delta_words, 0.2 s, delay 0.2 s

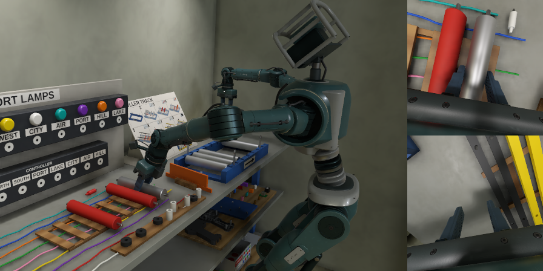R 142 395 1980, 0 100 0, -68 0 73, 44. L -195 508 1138, -37 90 22, 51 0 86, 37. Base. Camera 1365, 1 27 96, 100 -4 0

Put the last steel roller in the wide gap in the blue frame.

R right 1 up 1 L right 12 up 89 away 17 tipaway 0 close 13 B500500500
